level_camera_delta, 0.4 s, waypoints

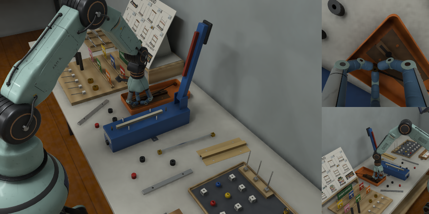R -96 840 1086, 0 100 1, 73 -1 69, 12, tips 0 -14 131, 13 7 132, -12 7 132. Base. Camera 863, 0 62 78, 100 0 0

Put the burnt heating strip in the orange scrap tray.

R500505500495500505488t500508495i487493491m512493491
